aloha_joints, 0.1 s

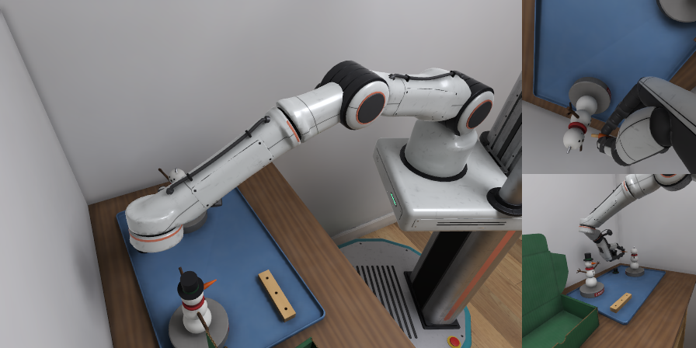R joints -28 66 49 -73 92 -87, 761 114 168, 27 -95 -16, 5 18 -98, 0, tips 21 52 176, 23 77 178, 9 64 89, -15 60 80, -31 60 72. Torso joints 583. Base. Camera 544 743 814, -2 -74 -67, -100 2 1
[-0.483, 1.149, 0.851, -1.267, 1.612, -1.524, 0.00, 0.021, 0.052, 0.176, 0.023, 0.077, 0.178, 0.009, 0.064, 0.089, -0.015, 0.060, 0.080, -0.031, 0.060, 0.072, 0.583, 0.000, 0.000, 0.000]

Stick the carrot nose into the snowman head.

[-0.485, 1.275, 0.668, -1.407, 1.738, -1.543, 0.00, 0.022, 0.062, 0.173, 0.024, 0.067, 0.175, 0.009, 0.064, 0.089, -0.015, 0.060, 0.080, -0.031, 0.060, 0.072, 0.583, 0.000, 0.000, 0.000]
